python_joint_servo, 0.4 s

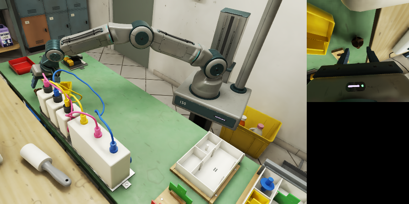R joints 51 64 4 44 -21 44 -114, 550 -644 912, 16 -49 -86, 94 -18 28, 53. Torso joints 494. Camera 1013 182 1502, -70 -35 -62, -51 86 9
arm.servo_j([0.888, 1.117, 0.063, 0.774, -0.361, 0.773, -1.990])
arm.gripper.move(0.053)
torso.move(0.494)

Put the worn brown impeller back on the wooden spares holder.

arm.servo_j([0.876, 1.190, 0.054, 0.721, -0.367, 0.751, -1.973])
